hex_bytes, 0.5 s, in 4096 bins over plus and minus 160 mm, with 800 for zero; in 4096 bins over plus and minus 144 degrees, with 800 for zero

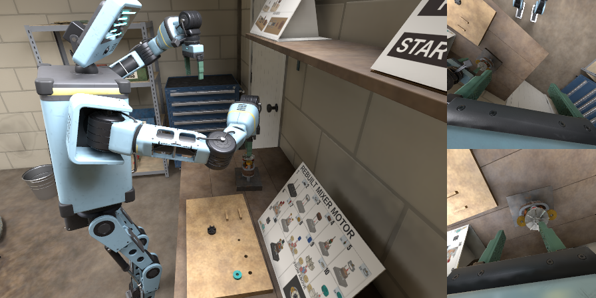R 98 529 960, 0 100 0, -1 0 100, 65. L -133 230 1107, 0 100 0, -54 0 84, 110. Base. Camera 1547, -1 48 88, 100 2 0

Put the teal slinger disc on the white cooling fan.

92816989680080080068D800800800800800800000800800800
